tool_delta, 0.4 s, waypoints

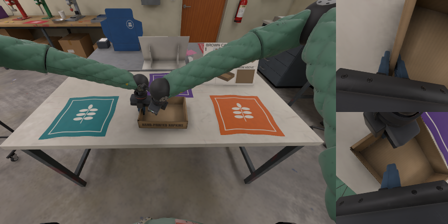R -63 480 490, -17 90 40, 41 -31 86, 0. L -157 564 551, -9 100 0, 100 9 -2, 13. Base. Head 0 45. Camera 587, 0 71 70, 100 0 0

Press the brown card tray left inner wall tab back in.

R540472511492507470500 L500499501503500500496 B500500500 E500499
